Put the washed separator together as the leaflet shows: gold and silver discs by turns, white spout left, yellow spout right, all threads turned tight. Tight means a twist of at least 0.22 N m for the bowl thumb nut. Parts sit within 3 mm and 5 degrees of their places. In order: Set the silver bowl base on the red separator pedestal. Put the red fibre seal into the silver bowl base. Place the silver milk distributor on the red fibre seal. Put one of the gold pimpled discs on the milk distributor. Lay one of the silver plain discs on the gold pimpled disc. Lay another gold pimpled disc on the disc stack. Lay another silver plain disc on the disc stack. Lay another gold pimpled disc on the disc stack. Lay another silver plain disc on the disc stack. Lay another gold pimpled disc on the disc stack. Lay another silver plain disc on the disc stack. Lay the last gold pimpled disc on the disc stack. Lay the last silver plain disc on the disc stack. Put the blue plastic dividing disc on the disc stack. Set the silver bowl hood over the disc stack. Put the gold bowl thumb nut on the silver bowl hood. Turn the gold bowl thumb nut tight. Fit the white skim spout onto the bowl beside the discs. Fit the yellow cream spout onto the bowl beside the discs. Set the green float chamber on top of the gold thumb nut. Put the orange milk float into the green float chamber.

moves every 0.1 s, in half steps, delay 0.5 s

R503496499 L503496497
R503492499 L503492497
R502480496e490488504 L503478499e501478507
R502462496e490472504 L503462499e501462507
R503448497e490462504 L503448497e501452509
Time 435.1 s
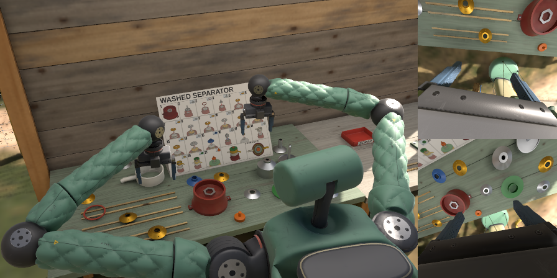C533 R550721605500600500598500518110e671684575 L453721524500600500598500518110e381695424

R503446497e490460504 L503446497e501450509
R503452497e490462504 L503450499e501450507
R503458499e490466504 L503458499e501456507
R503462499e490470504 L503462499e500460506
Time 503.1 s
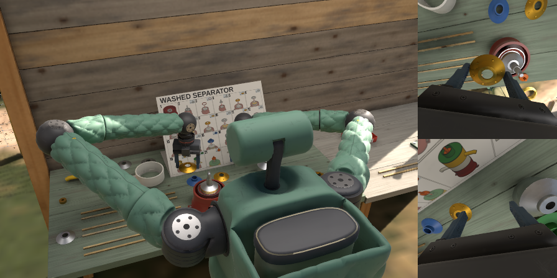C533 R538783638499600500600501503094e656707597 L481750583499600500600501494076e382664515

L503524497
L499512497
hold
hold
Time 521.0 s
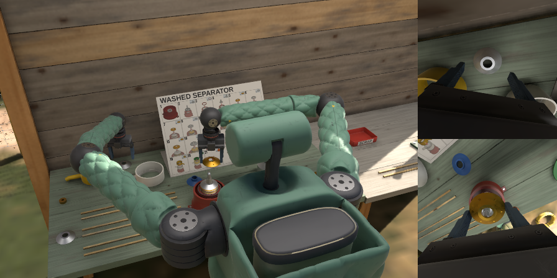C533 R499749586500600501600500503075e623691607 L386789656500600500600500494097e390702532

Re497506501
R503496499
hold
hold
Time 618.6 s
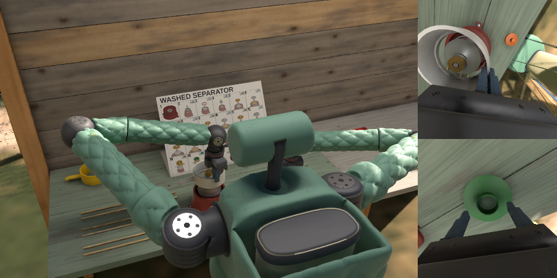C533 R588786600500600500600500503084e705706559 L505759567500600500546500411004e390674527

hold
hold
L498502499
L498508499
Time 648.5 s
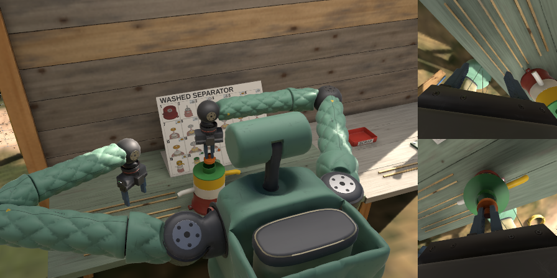C533 R498738581500600500599500516013e622685607 L429747529500600501555499583080e351679431

hold
R502502501
R500508500
R501512498
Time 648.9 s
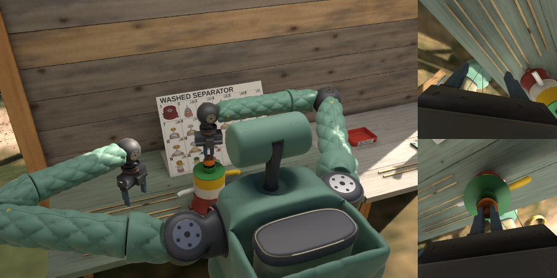C533 R498739581500600501599500516013e622686607 L429746529500600501555499583080e351679431

R503514499
R503514499
R503514499
R503514499
R503514499
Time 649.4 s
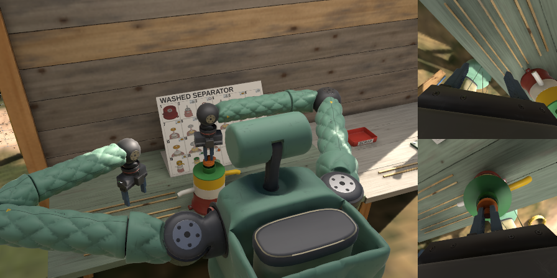C533 R498741581500600501599500516013e621687607 L429746529500600501555499583080e351679431

R503516497
R503514497
R503508499
hold
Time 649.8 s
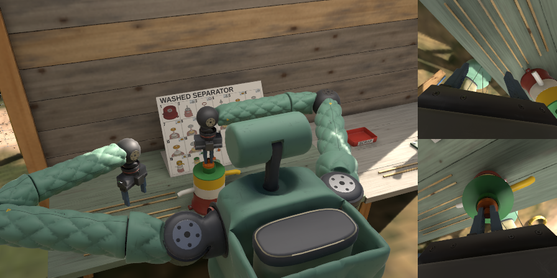C533 R498744581500600501599500516013e621689607 L429746529500600501555499583080e351679431

hold
hold
R503496499500500500511
hold
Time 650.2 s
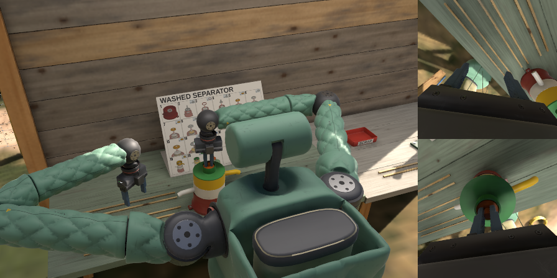C533 R498748581500600501599500516013e621691607 L429746529500600501555499583080e351679431

hold
hold
R503484499
R503460497
R517440493e512468496
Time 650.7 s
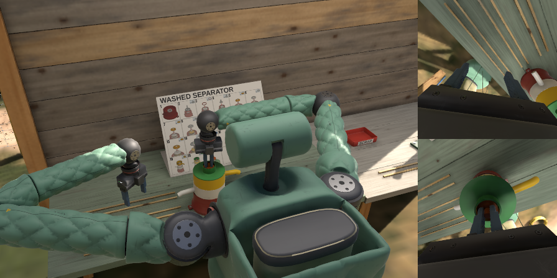C533 R498748581500600501599500516022e621691607 L429746529500600501555499583080e351679431

R541430487
R566438480500500500540
R587460475500500500540
R600478473500500500540
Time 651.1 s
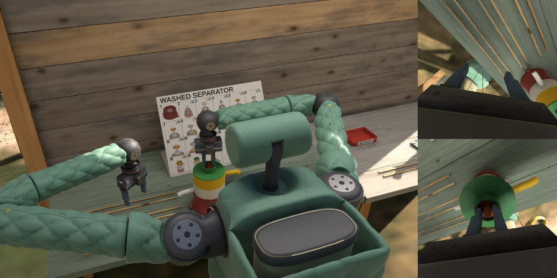C533 R498746581500600501599500516024e621689607 L429747529500600501555499583080e351679431

R601488471500500500540
R592492473500500500523e582504471
R581494475e576500471
R562494479498500499500
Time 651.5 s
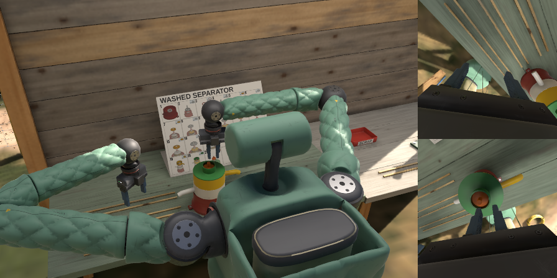C533 R507733578500600501599500516025e634683604 L429746529501600501555499583080e351679431

R548494485
R530496492
hold
hold
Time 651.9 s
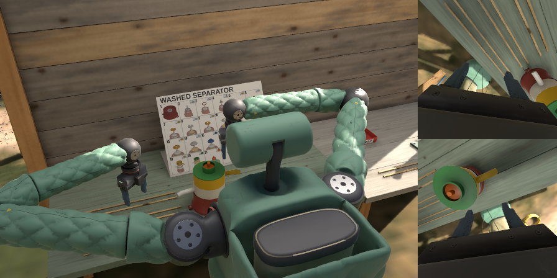C533 R528731573499600501599501516076e653683597 L429746529500600501555499583080e351679430

hold
hold
hold
hold
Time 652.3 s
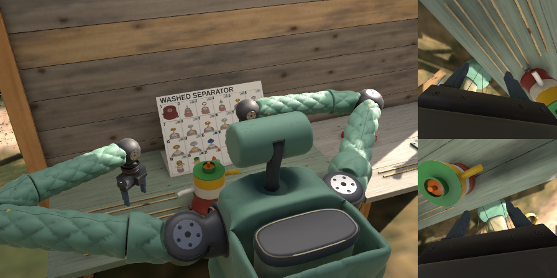C533 R536731570499600501599500516080e659683594 L429746529501600501555499583080e351679430

hold
hold
hold
hold
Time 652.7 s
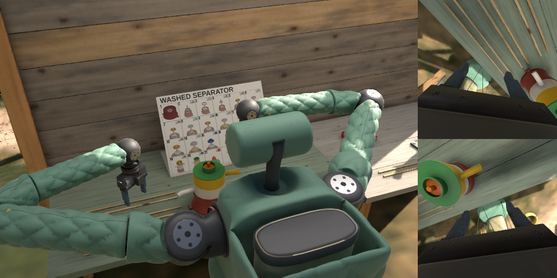C533 R536731570500600500599500516080e659683594 L429747529501600501555499583080e351679431

hold
hold
hold
hold
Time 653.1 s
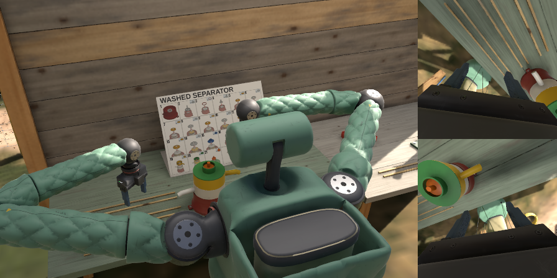C533 R536731570500600500599500516080e659683594 L429746529500600501555499583080e351679431

hold
hold
hold
hold
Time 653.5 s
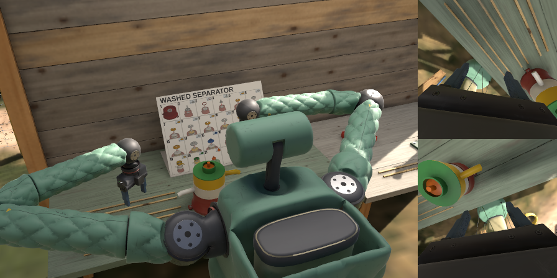C533 R536731570500600500599500516080e659683594 L429746529500600501555499583080e351679431

done
